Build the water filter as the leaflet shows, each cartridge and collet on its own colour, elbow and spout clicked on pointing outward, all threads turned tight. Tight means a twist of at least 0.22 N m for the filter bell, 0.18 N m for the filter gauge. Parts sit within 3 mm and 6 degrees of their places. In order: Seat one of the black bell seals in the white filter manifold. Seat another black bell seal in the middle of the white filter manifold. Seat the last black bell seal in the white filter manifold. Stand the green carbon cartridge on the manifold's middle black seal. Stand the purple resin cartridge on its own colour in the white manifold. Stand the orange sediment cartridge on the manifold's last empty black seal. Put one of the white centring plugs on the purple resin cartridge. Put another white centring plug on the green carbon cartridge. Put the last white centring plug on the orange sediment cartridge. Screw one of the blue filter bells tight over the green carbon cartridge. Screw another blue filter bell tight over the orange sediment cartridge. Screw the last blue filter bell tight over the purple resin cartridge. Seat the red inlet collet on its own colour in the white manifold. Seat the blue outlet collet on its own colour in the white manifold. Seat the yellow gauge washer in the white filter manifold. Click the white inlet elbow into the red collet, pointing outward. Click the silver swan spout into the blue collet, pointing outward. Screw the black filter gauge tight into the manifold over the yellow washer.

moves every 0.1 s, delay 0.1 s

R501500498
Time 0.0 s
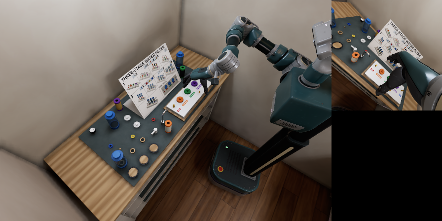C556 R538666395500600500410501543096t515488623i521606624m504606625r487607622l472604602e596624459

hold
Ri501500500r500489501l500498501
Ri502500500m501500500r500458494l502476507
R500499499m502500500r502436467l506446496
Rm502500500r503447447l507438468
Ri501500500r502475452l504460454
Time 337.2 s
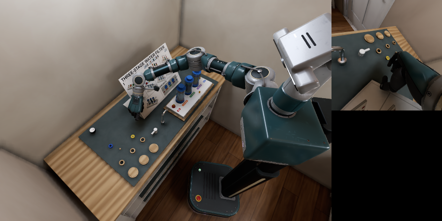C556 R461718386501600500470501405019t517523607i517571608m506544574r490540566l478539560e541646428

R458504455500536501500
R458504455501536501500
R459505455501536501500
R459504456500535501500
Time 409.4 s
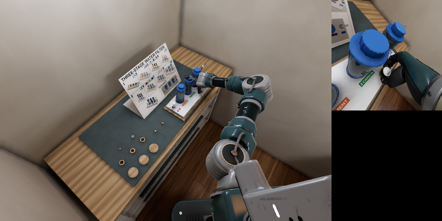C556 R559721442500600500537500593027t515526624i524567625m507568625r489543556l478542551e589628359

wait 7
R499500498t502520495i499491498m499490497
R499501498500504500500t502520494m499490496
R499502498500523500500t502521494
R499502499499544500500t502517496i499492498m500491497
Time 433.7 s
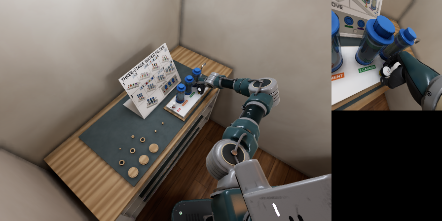C556 R560722442500600500487500599029t515524624i524569626m506568625r491540565l478539559e595629355

R499499497500504500500t501508498i499497499m500500499
R499500497500517500500t502520494i498492497m500495497r500501498l500501498e499515500
R499500497500531500500t504530488i497486494m500489493r500500497l501500497
R499499499500541500500i498484495l501501497
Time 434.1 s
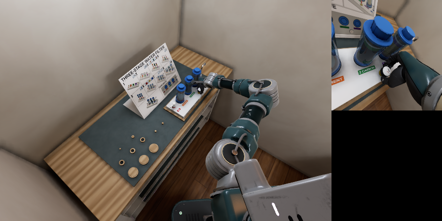C556 R560722441500600499501501600026t514526624i524568626m506567625r491540564l478540558e595630355

R499499500500546499500t504530489i497481494m499484494r500500497l501501498
R499498500500550499500r500500497l500500498e472523514
R499498500500551499500t505529490i497483495m499487495l500500498
R499499499499551500500t502515496i499492498m501494498r500500499l500500499
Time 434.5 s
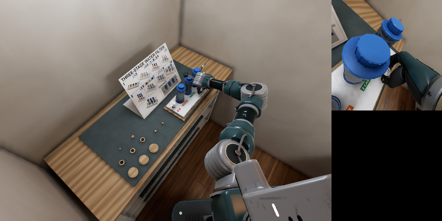C556 R559722441500600500560500580025t513526624i524567625m505565625r491540561l479540555e589637357

R499498499499551500500t501501500i501501500m501501500r500500502l500500501
R499498499500539500500t501500500i501502500m501502500r500500502
R499498499500520499500t501499500i500503500m500502500
Rt501499499i500503500m500502499
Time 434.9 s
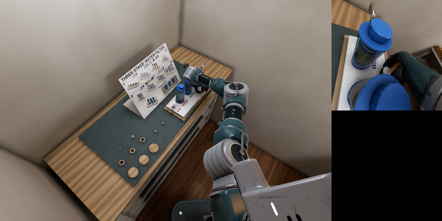C556 R559722441500600500595500533029t513524624i525568625m506568625r491540562l479540556e575643363

Rt501498499i500504500m500503499
Rt501497500i500504500m500505500r500500502l500500502
Rt502497501
R500499498500496500500i499501500l500499502
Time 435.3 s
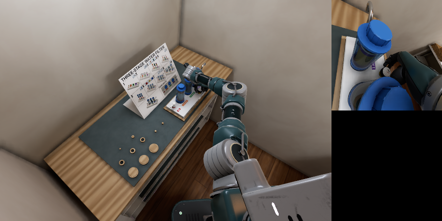C556 R559722442500600500595500531036t514521624i524573625m506572625r491540563l479540557e573643364

R500500498500479500500t501500500r499500502l500500501
R500500498500461500500l500500501
R501499498501451500500l500500501
R500498498501449501500
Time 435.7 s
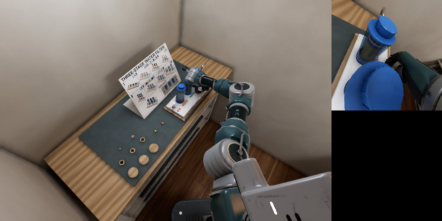C556 R559722442500600500579500562038t515520624i524573625m506573625r490540565l478540559e580641362

R500499499501449501500
R499499499501450500500
R499500499501454500500
R498500498500458500500e505479499
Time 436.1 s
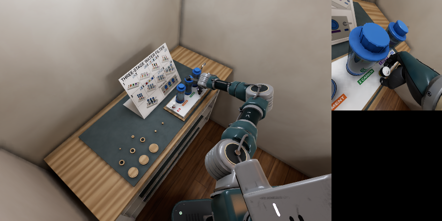C556 R560722441500600500522500598038t515520624i524573625m506573625r490540565l478539559e593636355

R499499499501469501500t500505500i500494500m500495500e496478507
R499498500501484501500t500510500i500489500m500489500
Rt500511500i500488500m500489500
R499499498500499500500t500502500i500499499m500495500
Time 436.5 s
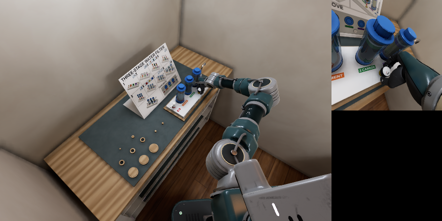C556 R560722442500600500487500599028t515524625i524568626m506567625r490540565l478539559e595628355

R499500497500507500500t501511497i499495498m500498498r500501499l501500499e500509499
R499500497500522500500t502523493i498489496m500493496r500500497l501500497
R499499498500535500500t503527491i498486496m500490495
R499499500500543499500t503521493i498488496m500491496r500500497
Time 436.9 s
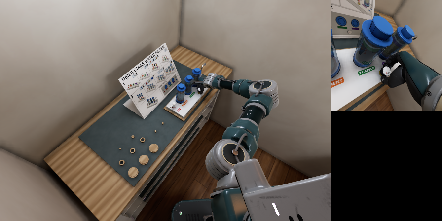C556 R560722441499600500505500600026t515526624i524568625m506567625r490540564l479539557e595630354

R499499500500548500500r500500497l501501498e477522513
R499498500500550500500t503523492i498487496m499490496l501501498
R500498500499551500500t503521494i498489497m499492497l500500498
R500498500499551499500t501508498i499496499m500497499r500500501l500499500e455518520
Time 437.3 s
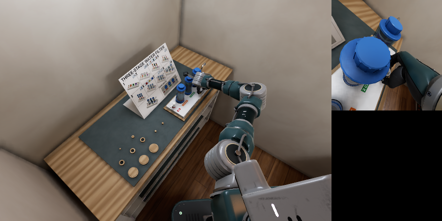C556 R559722441499600500564500577026t514526624i524567625m506566624r490540561l479540555e589638358

R500498500499549499500t501500500i500501500m501501500l500499502
R500498499500533499500t501499500i500502500m501502500
R499498499500513500500t502499500i500503500m500503500l500500501
R500499498500486500500t502499500i500503500m500503500
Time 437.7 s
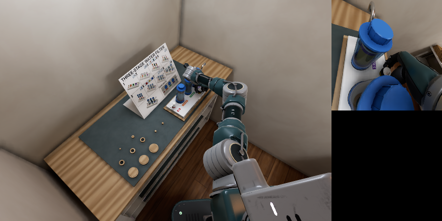C556 R559722442500600500595500532030t513523624i524568625m507568625r490540562l479539556e574643364

R501499498500465500500t501498500i500504500m500504500
R502499498500452500500
R500499498500449500500
R499500498501449500500
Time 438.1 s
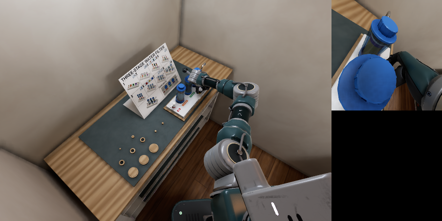C556 R560722442500600500570500571037t514521624i524572625m506572625r490540562l478539556e583640360

R498499499501449500500r500500501l500500501
R499500499501452501500m500501500r500500502l500500502
R498500498500457501500e508483497
R499500498501466500500t501505500i500497500m500497500r500501503l501500503e497477506
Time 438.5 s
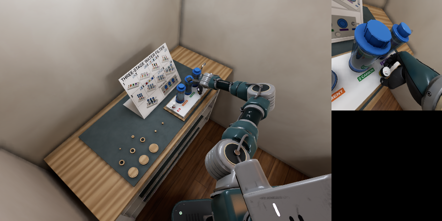C556 R560722442500600499511501599037t514520624i524573625m506573625r490540563l478539557e594635354

R499498500501480500500t501510500i500491500m500490500
Rt501512500i500490500m500489500
Rt500502500i500489500m500489500
R499499498500505500500t501510497i499498499m500499499l500500499
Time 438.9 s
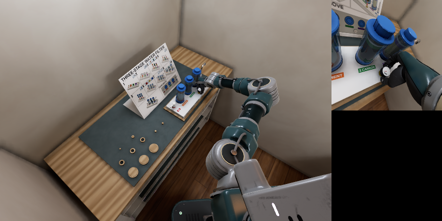C556 R560722442500600500486500599028t515524625i524568626m507566626r490541566l479539560e594628355

R499500497500518500500t502522493i498493497m499495496r500500497l500500497e500516499
R499500497500531500500t503533488i498489495m499490494
R499499498500541500500t503527491i498489496m499491495r500500497
R499498500500546500500t504527491i498486496m500489496r500500497l501501498
